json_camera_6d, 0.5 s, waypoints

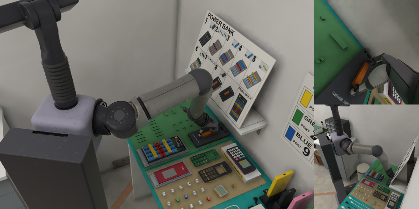R 246 133 1378, 1 74 67, 91 -28 30, 60, tips 13 -10 103, 13 89 104, 5 37 62, -8 34 55. Base. Camera 1052, 0 -74 -67
{"arm": {"position": [0.246, 0.133, 1.378], "rotation": [-0.404, -0.611, 0.681, 0.915, -0.276, 0.295], "gripper": 0.060, "thumb": [0.013, -0.010, 0.103], "index": [0.013, 0.089, 0.104], "middle": [0.005, 0.037, 0.062], "ring": [-0.008, 0.034, 0.055]}, "base": [0.000, 0.000, 0.000]}

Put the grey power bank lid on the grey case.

{"arm": {"position": [0.246, 0.134, 1.379], "rotation": [-0.404, -0.612, 0.680, 0.915, -0.276, 0.295], "gripper": 0.050, "thumb": [0.013, -0.001, 0.104], "index": [0.013, 0.085, 0.105], "middle": [0.005, 0.037, 0.062], "ring": [-0.008, 0.034, 0.056]}, "base": [0.000, 0.000, 0.000]}
